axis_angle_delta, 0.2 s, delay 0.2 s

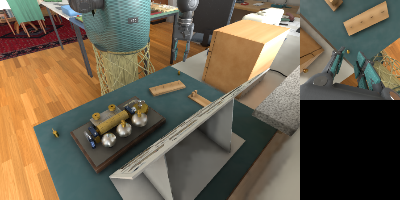R 484 120 118, 0 -1 -100, -72 -70 1, 36. Base. Camera 1069 -358 470, -67 35 -65, 47 88 -1

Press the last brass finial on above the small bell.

position: -0.7 1.3 -5.6; rotation: 0.59 0.18 0.78 0.8
base: 0.0 0.0 0.0
